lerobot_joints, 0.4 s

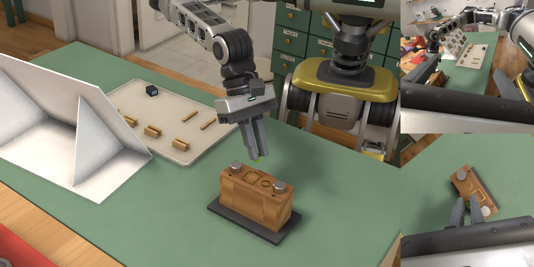R joints 96 43 -98 94 -85 58 1, 539 -121 143, 29 38 -88, 77 -64 -2, 12. L joints 40 32 11 140 -66 87 -23, 268 106 363, 9 -96 -26, -92 1 -38, 110. Torso joints 426. Base. Camera 1322 32 734, -78 -27 -57, -33 94 0
{"right_j1.pos": 96.4, "right_j2.pos": 42.7, "right_j3.pos": -97.6, "right_j4.pos": 94.0, "right_j5.pos": -84.9, "right_j6.pos": 57.9, "right_j7.pos": 0.6, "right_grip.pos": 11, "left_j1.pos": 39.7, "left_j2.pos": 32.2, "left_j3.pos": 11.4, "left_j4.pos": 140.4, "left_j5.pos": -66.3, "left_j6.pos": 87.1, "left_j7.pos": -22.9, "left_grip.pos": 100, "t1.pos": 426.3, "forward.pos": 0.0, "left.pos": 0.0, "turn_left.pos": 0.0}

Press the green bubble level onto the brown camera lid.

{"right_j1.pos": 94.0, "right_j2.pos": 35.3, "right_j3.pos": -98.3, "right_j4.pos": 84.2, "right_j5.pos": -82.8, "right_j6.pos": 55.6, "right_j7.pos": -6.4, "right_grip.pos": 0, "left_j1.pos": 39.8, "left_j2.pos": 32.2, "left_j3.pos": 11.4, "left_j4.pos": 140.4, "left_j5.pos": -66.3, "left_j6.pos": 87.0, "left_j7.pos": -22.9, "left_grip.pos": 100, "t1.pos": 426.0, "forward.pos": 0.1, "left.pos": 0.0, "turn_left.pos": 0.0}
